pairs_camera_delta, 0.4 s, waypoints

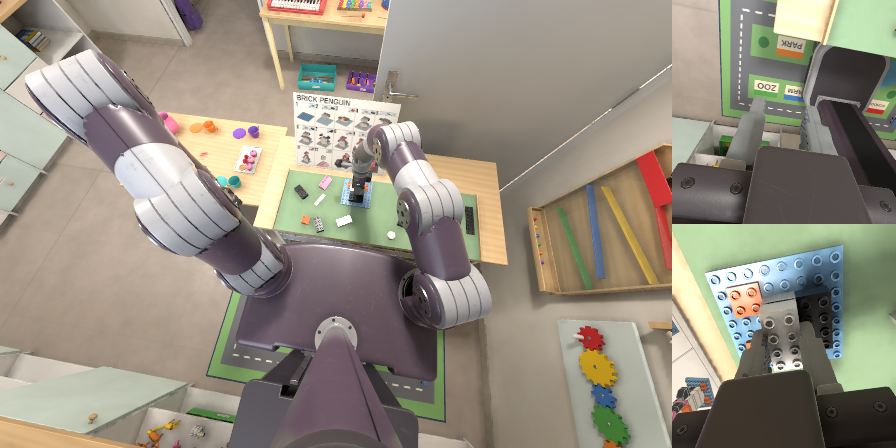R 92 -154 958, 0 36 93, -17 92 -36, 30. L -335 -26 746, 0 37 93, 99 16 -6, 36. Base. Camera 895, 0 -36 -93

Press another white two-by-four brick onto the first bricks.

R: position x=+1 y=+10 z=+15 rotation rx=-0.1 ry=+0.0 rz=+0.0 grip=-30 | L: position x=-1 y=+1 z=-1 rotation rx=+0.4 ry=-0.2 rz=+0.5 | base forward=+0 left=+0 turn_left=+0.0
